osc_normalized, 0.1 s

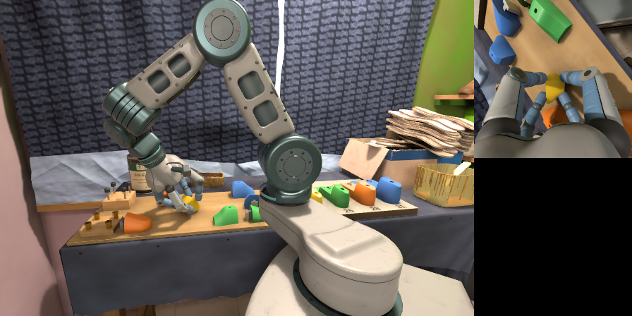R 473 -74 47, -13 -51 -85, 71 55 -44, 38, tips 0 -27 157, 30 0 157, 0 29 157, -28 0 156. Base. Camera 55 339 324, 51 -82 -25, -85 -53 1

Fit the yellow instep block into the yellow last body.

[-0.002, -0.006, 0.010, 0.033, -0.001, 0.003, 0.71, 0.000, 0.000, 0.000, 0.000, 0.000, 0.000, 0.000, 0.000, 0.000, 0.000, 0.000, 0.000, 0.000, 0.000, 0.000]
